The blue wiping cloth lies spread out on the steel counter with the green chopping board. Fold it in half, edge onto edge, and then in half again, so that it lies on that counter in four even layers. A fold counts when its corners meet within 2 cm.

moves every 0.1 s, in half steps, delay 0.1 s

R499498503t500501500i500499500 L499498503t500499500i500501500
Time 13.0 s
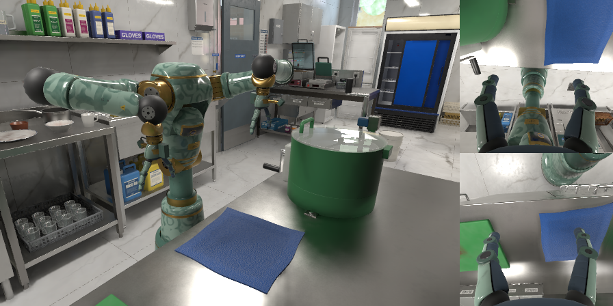C519 R458574409500600500560500580083t500451596i500549597e396519418 L524553456500600500440500420083t500550596i500451597e546518515

R505502502499494503500t500509500i500488500 L498504501500494500500t500490500i500512500
R513508500498482505500t500512500e513584476 L498516496498484501500t500488500
R518512496498476505500t500511500i500489500e523656475 L500522491499476503500t500489500i500511500
R525516492499470507500t500508499i500491499e548670481 L500530487499468503500t500492499i500509499
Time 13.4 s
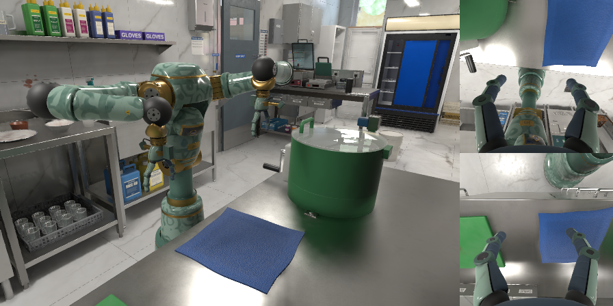C519 R460575409497600499553502585068t500460597i500538597e398527416 L524555455499600500446499416068t500540597i500461597e546519514

R536522491497460512500t500507500i500496500e572622483 L498542483499456503500t500494500i500504500
R547524492496450515500i500496500e578566482 L497548481499448503500t500495500i500504500
R550524493496446515500t500500501i500492500e572534483 L498550479499446503500t500500501i500509500
R547526492496446515500t500513499i500471494e564516484 L498550479500448504500t500486499i500529494
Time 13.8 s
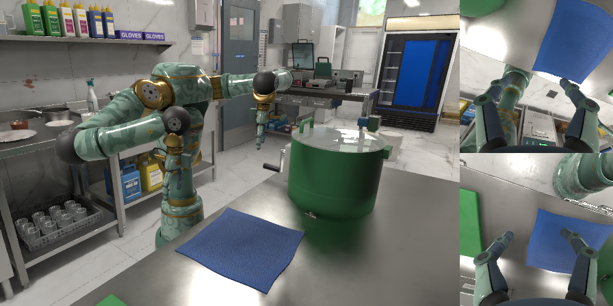C519 R469581406489599496523507597054t500468597i500533597e411553412 L524564450497600499477498403054t500532597i500467597e545523511

R547526491496448515500t500501500i500499500e560508486 L498550479498448505500t500499500i500501500
R547526491498448514500t500509499i500491499e559502489 L497550479497448504500t500493499i500506499
R547526491498448514500t500495500i500514502e556498491 L498550479499446503500t500506500i500486502
R547526491495448513500i500510500e554494491 L498550477499446503500
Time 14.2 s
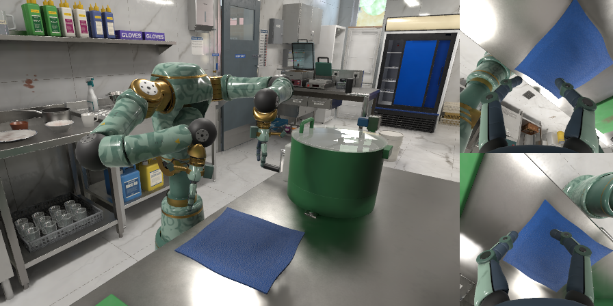C519 R479587403481597488483509598035t500474597i500520597e424555409 L524576444495600497517498401037t500527597i500479596e544529507

R547526491495448513500e555490493 L498550477499446503500
R547526491498448514500e551488495 L497550479500448504500
R547526491498448514500e553490499 L497550479497448504500
R547526491496448515500e550498502 L498550479499446503500
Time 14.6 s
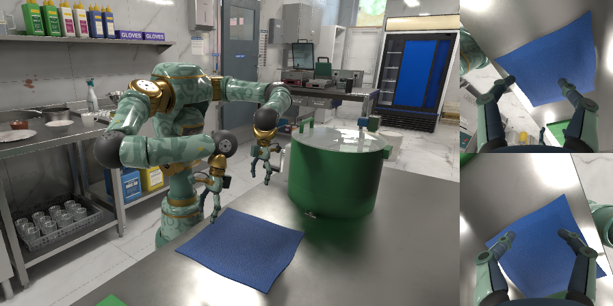C519 R489593400477595478446507584050t500469597i500530597e435553407 L523587439494600495554499416050t500531597i500470597e542535503

R547528491496448515500 L498550479499446503500
R540524491497454512500 L497544481499454503500
R530516494498462510500 L497534486499464503500
R519510497498476505500 L499520494499478503500
